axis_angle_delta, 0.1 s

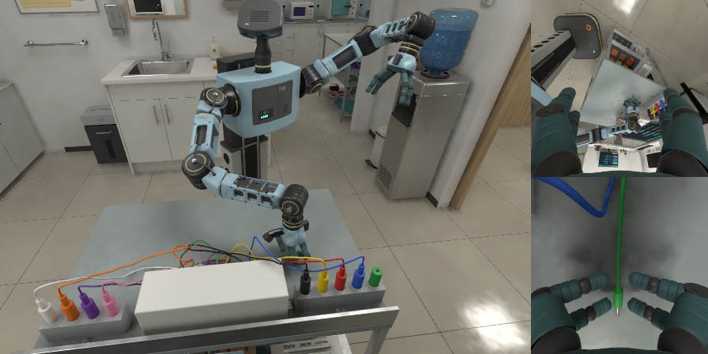R 539 -256 7, 0 0 -100, -98 20 0, 20, tips 19 -18 109, 19 18 109, -19 18 109, -19 -18 109. L 452 227 386, -1 -41 -91, 100 -3 0, 112, tips 19 66 131, 19 -66 131, -19 -66 131, -19 66 131. Base. Camera 991 -684 734, -66 49 -57, 60 80 -1

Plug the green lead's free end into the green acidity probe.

right position: 0.3 -0.1 -1.4; rotation: -0.33 -0.93 0.12 0.2; gripper: 2.0; thumb: 0.0 0.0 0.0; index: 0.0 0.0 0.0; middle: 0.0 0.1 0.0; ring: 0.0 0.0 -0.1
left position: 0.0 0.0 0.0
base: 0.0 0.0 0.0
